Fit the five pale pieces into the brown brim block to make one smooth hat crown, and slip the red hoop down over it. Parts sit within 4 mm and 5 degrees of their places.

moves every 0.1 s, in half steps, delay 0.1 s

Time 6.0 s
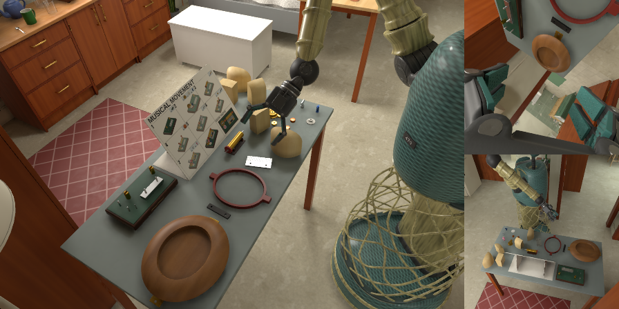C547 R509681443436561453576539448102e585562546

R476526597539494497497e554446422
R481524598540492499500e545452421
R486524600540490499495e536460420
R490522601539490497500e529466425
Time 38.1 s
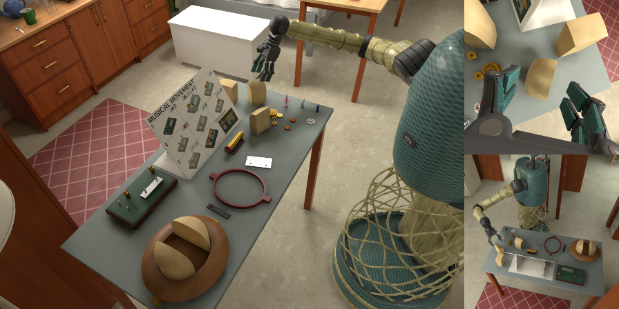C547 R521725587463591483458500591077e651717618

R499498496
R496506493500502500500
R491522486
R484542484500502500500
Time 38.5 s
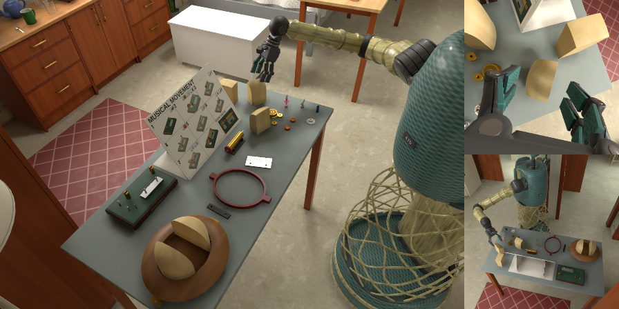C547 R520726586463591483458500591077e651716618

R476558485e493504498
R477560489e492508496
R482550491e495506498
R489530493
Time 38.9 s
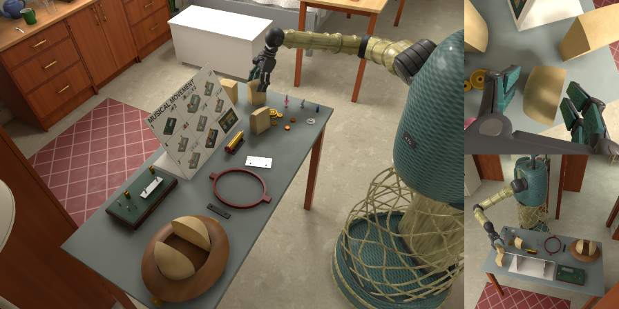C547 R516736583463592483459500591077e650716618

R496510493
hold
R501498497
hold
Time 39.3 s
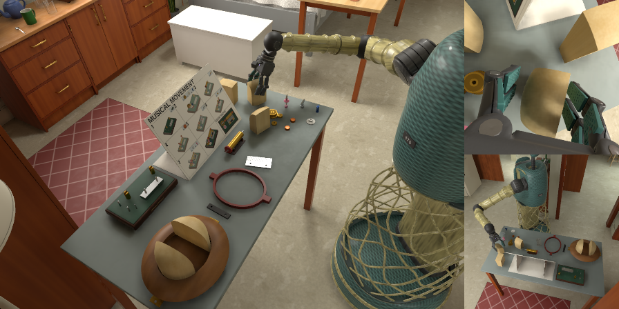C547 R514740583463591484459500591077e649716618

hold
R499500498500500500462
hold
R501500502
